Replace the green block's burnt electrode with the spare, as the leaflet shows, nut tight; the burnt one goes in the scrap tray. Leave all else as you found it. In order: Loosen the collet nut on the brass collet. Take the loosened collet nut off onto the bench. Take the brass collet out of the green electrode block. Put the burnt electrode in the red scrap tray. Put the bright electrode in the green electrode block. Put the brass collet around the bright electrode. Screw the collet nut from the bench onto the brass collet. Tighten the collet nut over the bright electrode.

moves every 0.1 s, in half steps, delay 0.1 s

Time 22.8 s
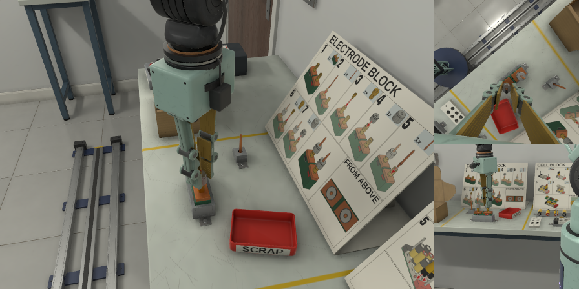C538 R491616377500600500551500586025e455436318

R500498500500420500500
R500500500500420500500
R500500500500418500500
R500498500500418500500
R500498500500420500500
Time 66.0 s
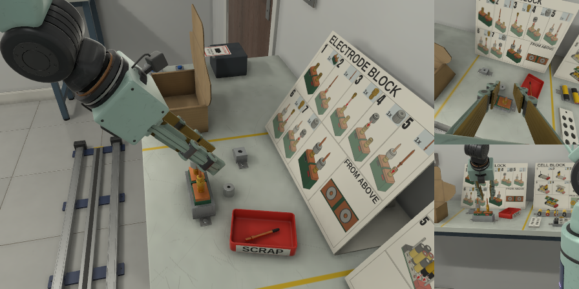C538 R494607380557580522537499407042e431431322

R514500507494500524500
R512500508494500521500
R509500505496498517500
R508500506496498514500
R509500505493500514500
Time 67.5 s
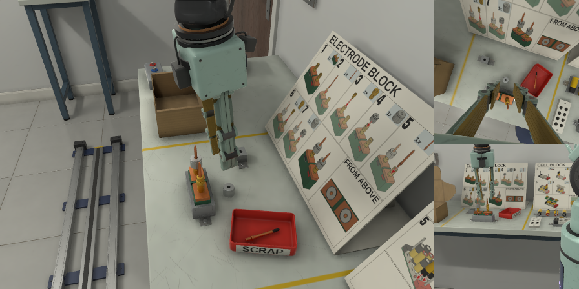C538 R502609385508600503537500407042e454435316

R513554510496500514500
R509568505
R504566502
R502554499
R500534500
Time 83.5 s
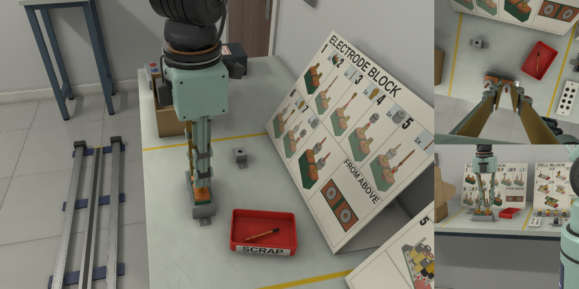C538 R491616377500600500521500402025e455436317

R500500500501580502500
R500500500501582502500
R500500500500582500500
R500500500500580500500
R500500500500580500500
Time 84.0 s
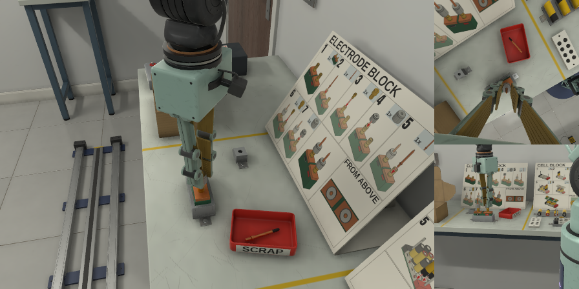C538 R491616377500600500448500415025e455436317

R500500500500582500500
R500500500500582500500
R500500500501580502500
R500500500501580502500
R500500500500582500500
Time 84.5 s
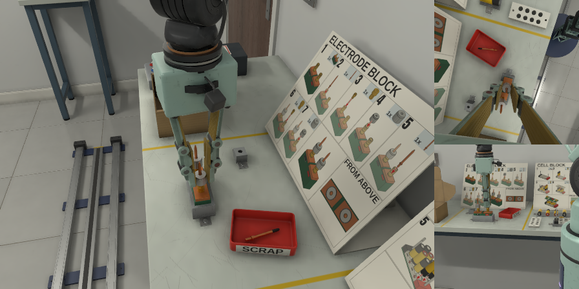C538 R491616377500600501403500474025e455436317

R500500500498582501500
R500500500498582501500
R500500500500580500500
R500500500500580500500
R500500500501580502500
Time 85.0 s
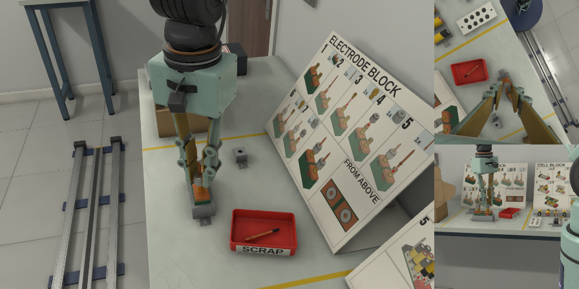C538 R490616377500600500412500548025e455436318

R500500500501582502500
R500500500500582500500
R500500500500582500500
R500500500501582502500
R500500500501580502500
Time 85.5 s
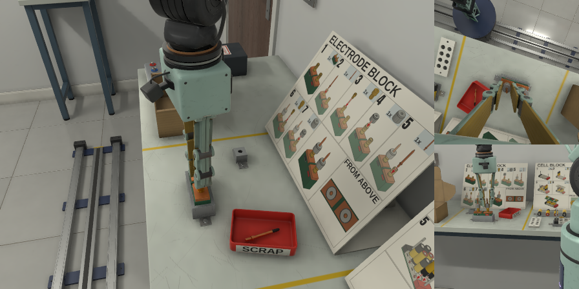C538 R491616377500600500470500595025e455436318

R500500500500580500500
R500500500500582500500
R500500500500582500500
R500500500500580500500
R500500500500580500500
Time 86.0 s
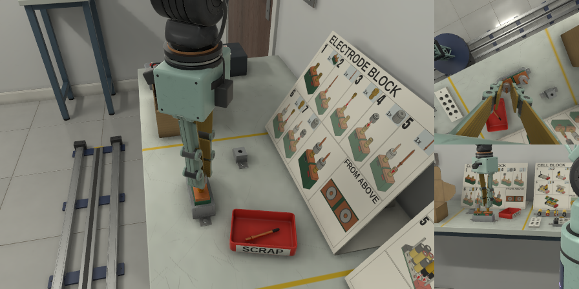C538 R491616377500600500544500590024e455436318

R500500500500582500500
R500500500500580500500
R500500500500580500500
R500500500500582500500
R500500500500582500500
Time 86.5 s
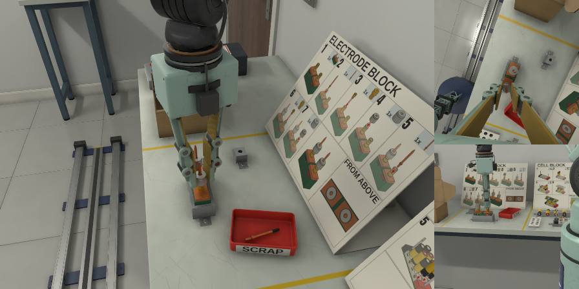C538 R491616377500600500594500534024e455436318

R500500500500580500500
R500500500500582500500
R500500500500566500510
R500500500500534500507
hold
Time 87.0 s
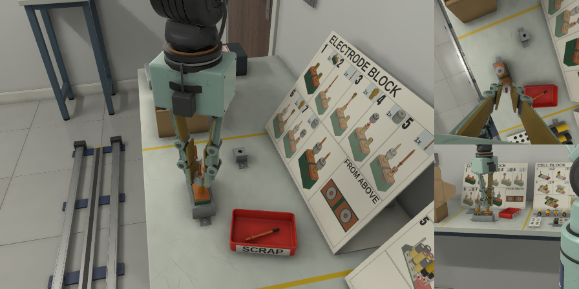C538 R491616377500600500595500468024e455436318

hold
hold
hold
R500500500500466500500
R500500500500432500500
R500500500500418500500
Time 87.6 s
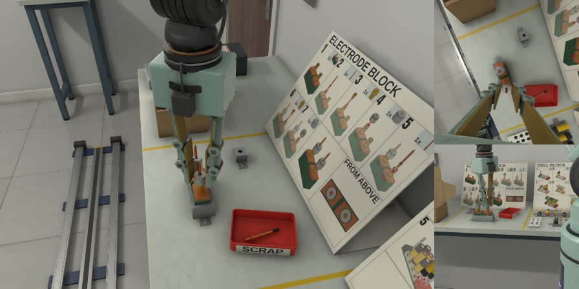C538 R491616377500600500597500476032e455436318

R500500500500418500500
R500500500500420500500
R500500500500420500500
R500500500500420500500
R500500500500418500500
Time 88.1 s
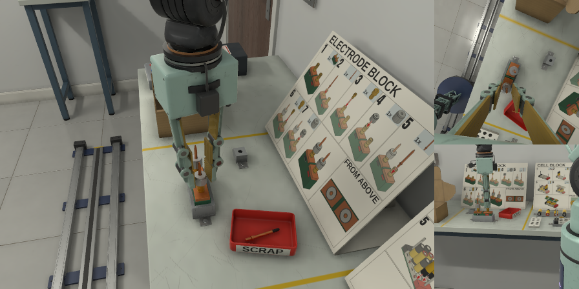C538 R491616377500600500587500550032e455436318

R500500500500418500500
R500500500500420500500
R500500500500420500500
R500500500500418500500
R500500500500418500500
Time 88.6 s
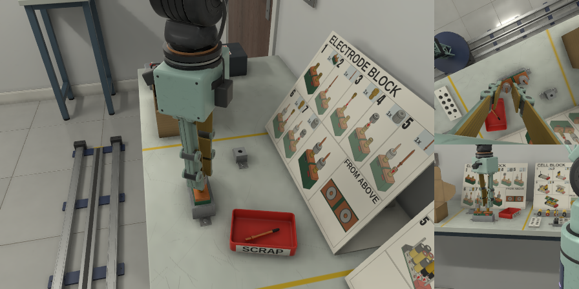C538 R490616377500600500528500596032e455436318

R500500500500420500500
R500500500500420500500
R500500500500418500500
R500500500500418500500
R500500500500420500500
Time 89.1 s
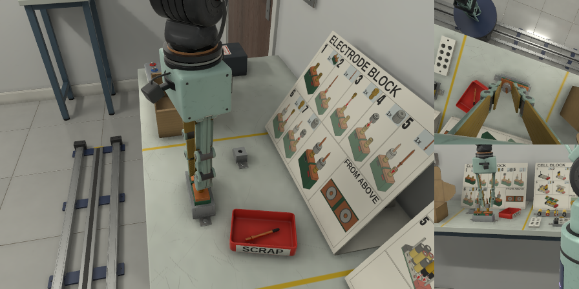C538 R490616377500600500454500589032e455436318

R500500500500420500500
R500500500500420500500
R500500500500420500500
R500500500500418500500
R501500502500418500500
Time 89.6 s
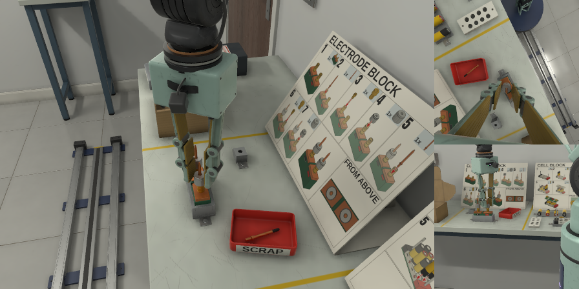C538 R490616377500600500406500533032e455436318

R501500502500420500500
R500500500500420500500
R500500500502418499500
R500500500502418499500
R500500500500420500500
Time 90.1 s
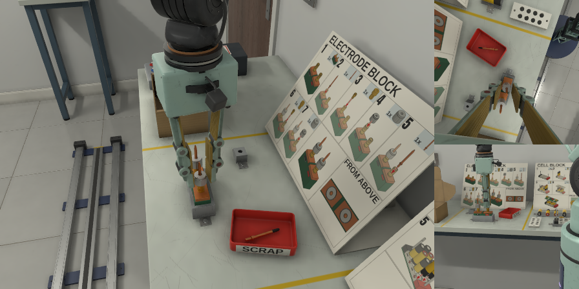C538 R491616377500600500409500458032e455436318

R500500500500420500500
R500500500500420500500
R499500498500420500500
R500500500500418500500
R502500499500418500500
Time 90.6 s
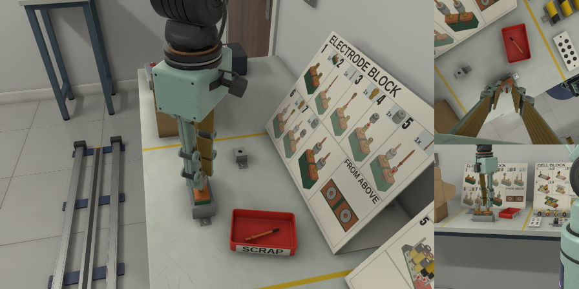C538 R490616377500600500463500407032e455436318

R502500499500420500500
R500500500500420500500
R498500501500420500500
R500500500500418500500
R500500500500430500500
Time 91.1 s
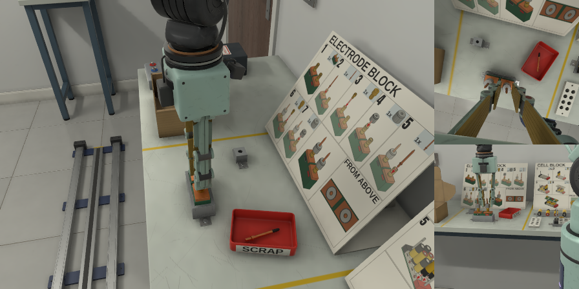C538 R491616377500600500537500407032e455436318

R500500500502460499500
hold
hold
R500500500500502500468
hold
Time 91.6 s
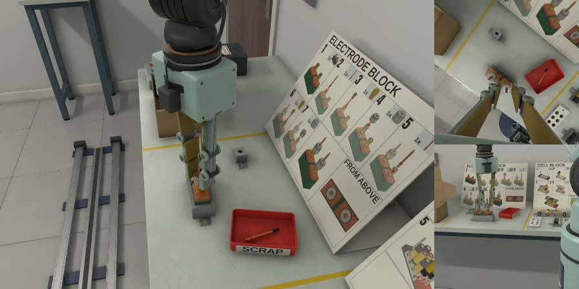C538 R491616377500600501566500425032e455436318

hold
hold
hold
hold
R500500500498510501500
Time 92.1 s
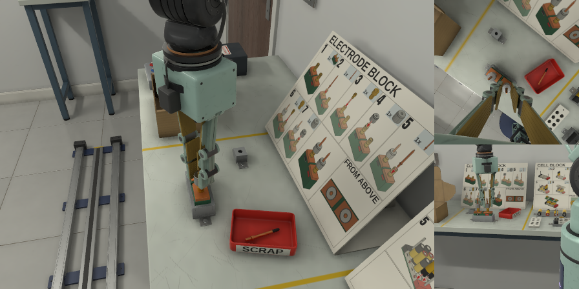C538 R491616377500600501565500424025e455436317

R500500500498540501500
R500500500500568500500
R500500500500580500500
R500500500500580500500
R500500500500580500500
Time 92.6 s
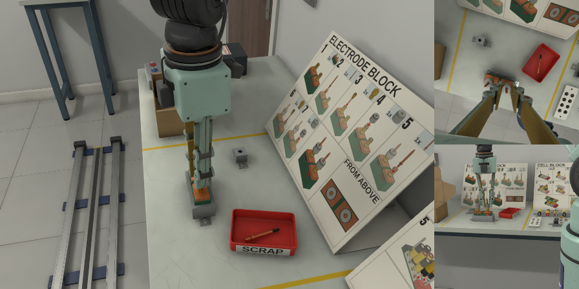C538 R491616377500600500528500404025e455436318

R500500500500580500500
R500500500500582500500
R500500500500582500500
R500500500500582500500
R500500500500580500500
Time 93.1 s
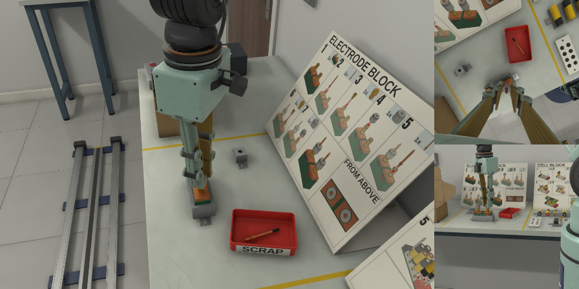C538 R491616377500600500447500415024e455436318

R500500500500580500500
R500500500500580500500
R500500500501582502500
R500500500500582500500
R500500500500580500500
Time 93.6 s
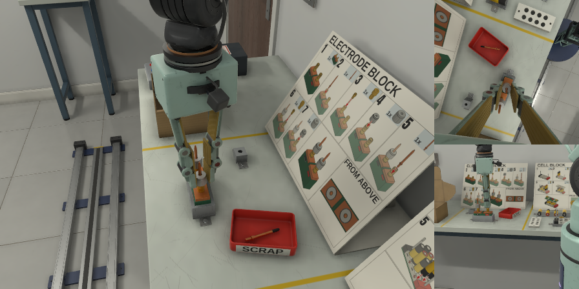C538 R491617377500600500406500467025e455436318

R501500502500580500500
R501500502501580502500
R500500500501582502500
R500500500500582500500
R500500500500582500500
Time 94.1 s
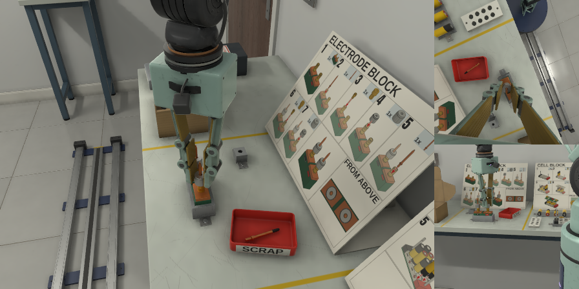C538 R491617377500600500412500548024e455436318

R500500500501580502500
R500500500501582502500
R500500500500582500500
R500500500500580500500
R500500500501580502500
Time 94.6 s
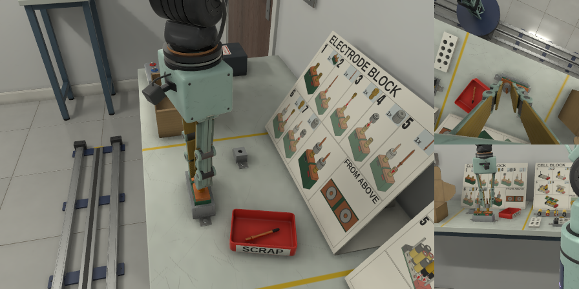C538 R491617377500600500463500593024e455436318

R500500500501580502500
R500500500501582502500
R500500500500582500500
R500500500500580500500
R500500500500580500500
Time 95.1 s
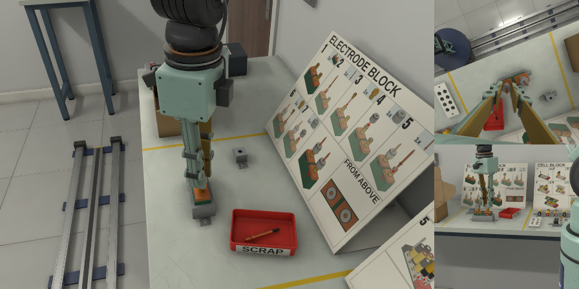C538 R491617377500600500537500593024e455437318

R500500500500582500500
R500500500500582500500
R500500500500580500500
R500500500500580500500
R500500500500582500500
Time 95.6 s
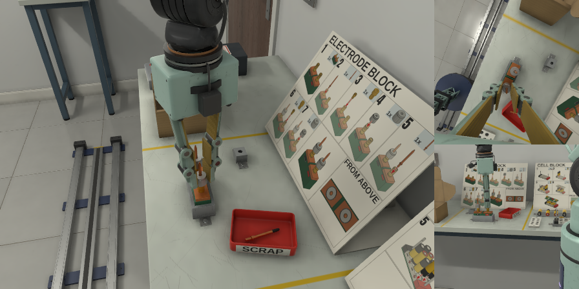C538 R491617377500600500591500542024e455437318

R500500500500582500500
R500500500500580500500
R500500500500566500510
R500500500500534500507
hold
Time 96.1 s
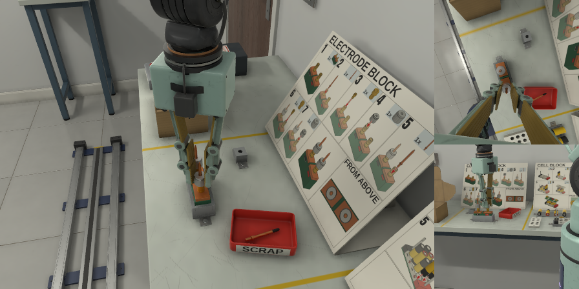C538 R491617377500600500596500471024e455437318

hold
hold
hold
hold
hold
R500500500500466500500
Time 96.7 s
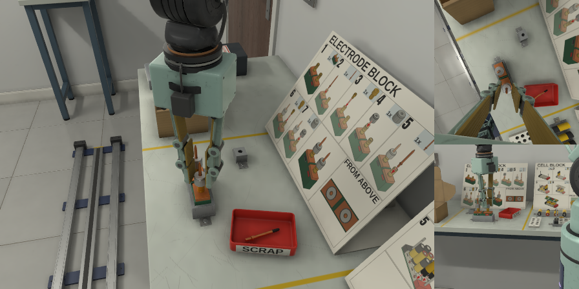C538 R491617377500600500595500468032e455437318

R500500500500434500500
R500500500500420500500
R500500500500420500500
R500500500500420500500
R500500500500420500500
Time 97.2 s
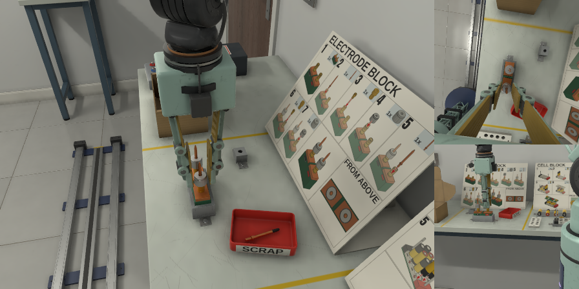C538 R491617377500600500596500528032e455437318

R500500500500420500500
R500500500500420500500
R500500500500418500500
R500500500500420500500
R500500500500420500500
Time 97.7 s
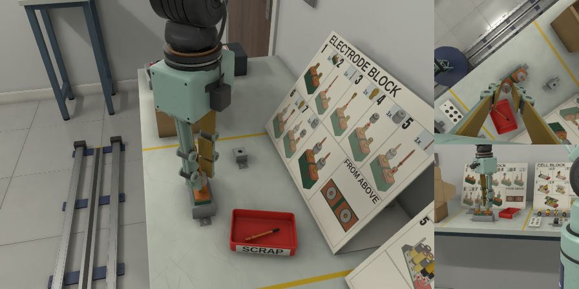C538 R491617377500600500550500587032e455436318

R500500500500420500500
R500500500500420500500
R500500500500420500500
R500500500500420500500
R500500500500420500500
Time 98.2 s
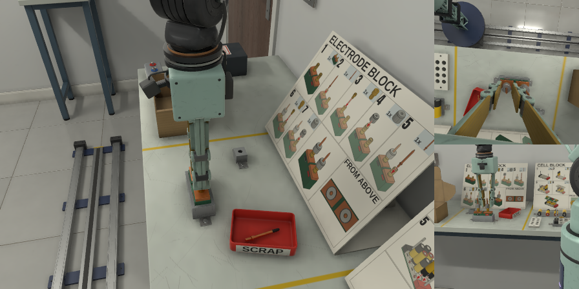C538 R491617377500600500477500597032e455436318

R500500500500420500500
R500500500500420500500
R500500500500420500500
R500500500500420500500
R500500500500430500500
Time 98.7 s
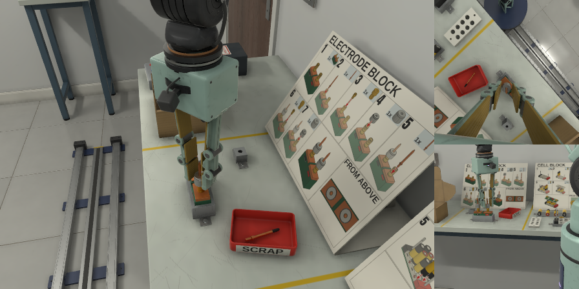C538 R491617377500600500417500555032e455437318

R500500500500460500500
R500500500500486500500
hold
R500500500500502500468
hold
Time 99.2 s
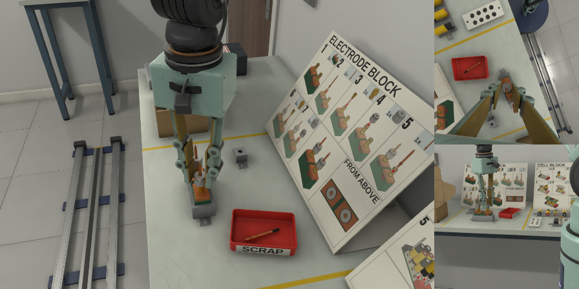C538 R491617377500600500405500532032e455437318

hold
hold
hold
hold
R500500500500510500500
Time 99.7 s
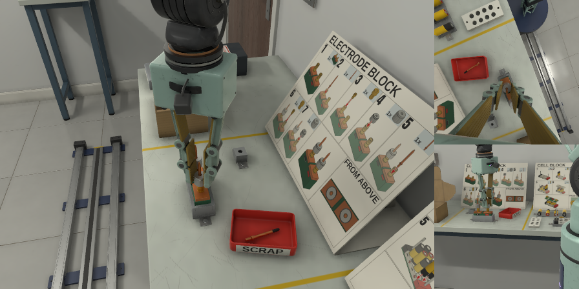C538 R491617377500600500405500533025e455437318

R500500500500540500500
R500500500500570500500
R500500500500580500500
R500500500500582500500
R500500500500582500500
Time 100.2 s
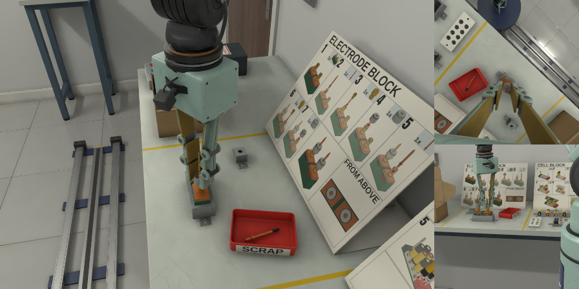C538 R491617377500600500433499574024e455437318

R500500500500582500500
R500500500500582500500
R500500500500582500500
R500500500500582500500
R500500500500582500500
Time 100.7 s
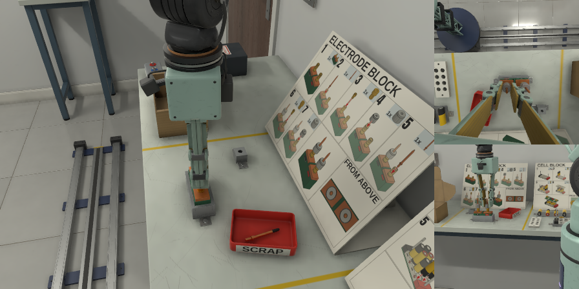C538 R491617377500600501504499600024e455436318

R500500500498582501500
R500500500498582501500
R500500500500584500500
R500500500502584499500
R500500500500584500500
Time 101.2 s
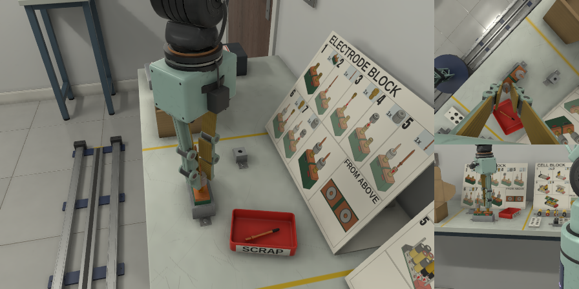C538 R491617377500600500572500570025e455437318

R500500500498580501500
R500500500500550500500
R500500500502518499500
hold
R501500502500502500500
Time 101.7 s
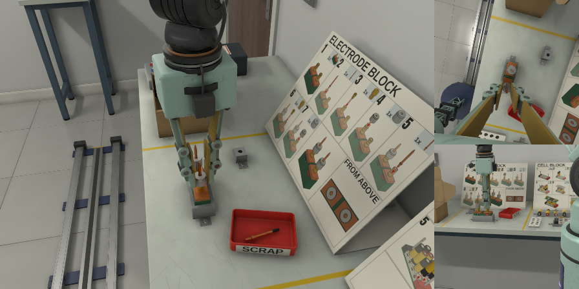C538 R491617377500600500595500531024e455436318

R500500500500502500510
R500500500500502500508
hold
hold
R500498500
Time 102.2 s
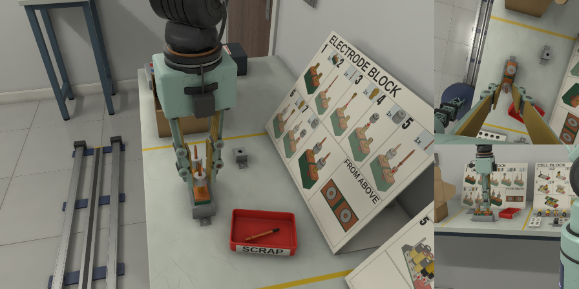C538 R491617377500600500595500531032e455436318

R500484500
R500466500
R500438500
R501420502500500500540
R500414500500500500540
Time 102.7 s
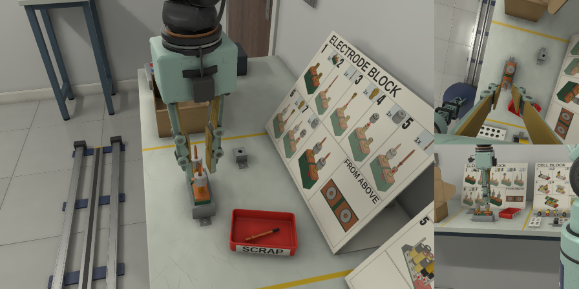C538 R491605377500600501595499530032e451430311

R500424500498500501540
R500438500498500501540
R500450500498500501538
R500466500
R500480500
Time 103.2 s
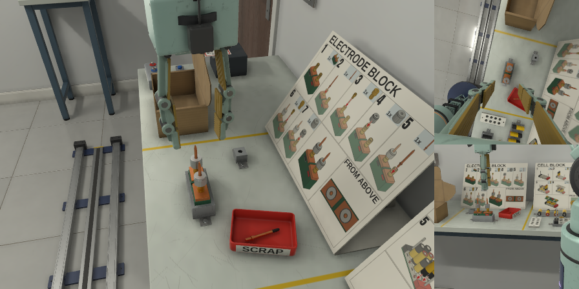C538 R491589377500600501595500530078e446424304

R500492500
hold
hold
hold
hold
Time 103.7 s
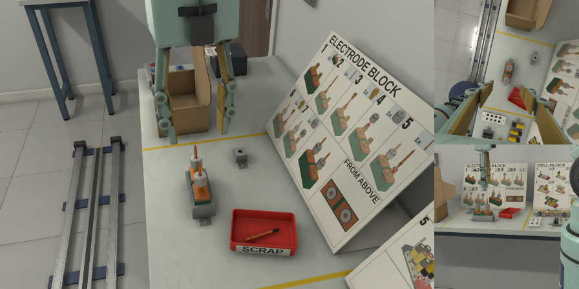C538 R491588377500600500595500530080e446423302

hold
hold
hold
hold
hold
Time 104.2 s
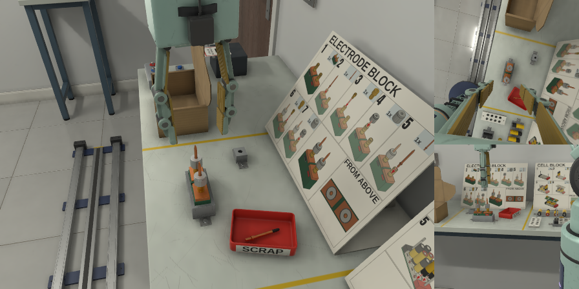C538 R491588377500600500595500530080e446423303

done
